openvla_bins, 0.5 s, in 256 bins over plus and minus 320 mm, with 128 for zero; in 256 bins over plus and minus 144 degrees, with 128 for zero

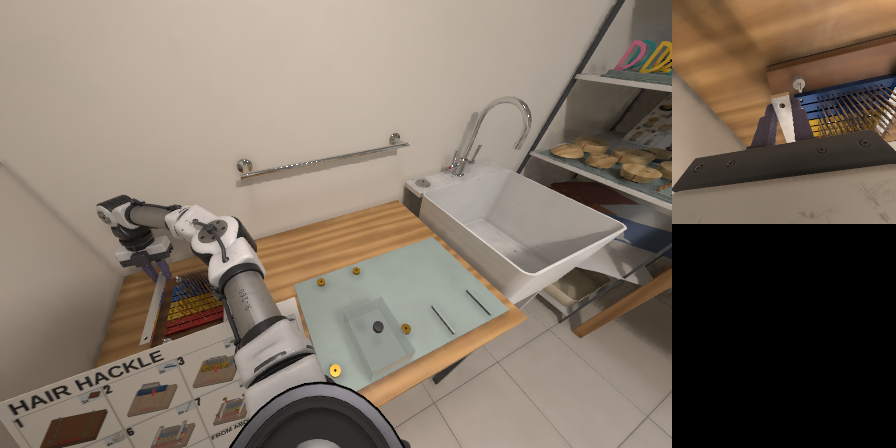R -523 157 673, 6 85 53, 94 -22 26, 21. Base. Camera 1410, 0 -75 -66

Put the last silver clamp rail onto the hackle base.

132 128 130 128 128 128 1 128 128 128
